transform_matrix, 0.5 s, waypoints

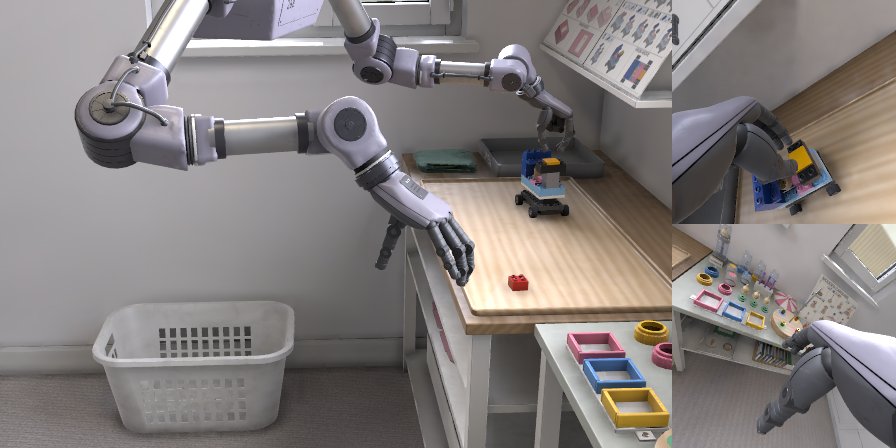R 397 -406 254, 0 0 -100, 100 0 0, 96, tips 15 -12 123, 26 105 124, 5 106 125, -16 106 122, -40 102 103. L 494 581 182, 0 0 -100, -89 -45 0, 22, tips 15 -27 125, 22 -63 126, 5 -64 125, -11 -40 66, -27 -37 59. Base. Camera 640 -1540 732, -29 90 -34, 95 31 -1
right matrix: -0.001 1.000 0.000 0.397 1.000 0.001 0.000 -0.406 0.000 0.000 -1.000 0.254; gripper: 0.096; thumb: 0.015 -0.012 0.123; index: 0.026 0.105 0.124; middle: 0.005 0.106 0.125; ring: -0.016 0.106 0.122; little: -0.040 0.102 0.103
left matrix: 0.447 -0.895 -0.002 0.494 -0.895 -0.447 0.001 0.581 -0.002 0.001 -1.000 0.182; gripper: 0.022; thumb: 0.015 -0.027 0.125; index: 0.022 -0.063 0.126; middle: 0.005 -0.064 0.125; ring: -0.011 -0.040 0.066; little: -0.027 -0.037 0.059
base: 0.000 0.000 0.000

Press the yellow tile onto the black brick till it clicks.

left matrix: 0.448 -0.894 -0.001 0.493 -0.894 -0.448 0.003 0.580 -0.003 0.000 -1.000 0.182; gripper: 0.003; thumb: 0.015 -0.036 0.125; index: 0.020 -0.050 0.126; middle: 0.005 -0.054 0.125
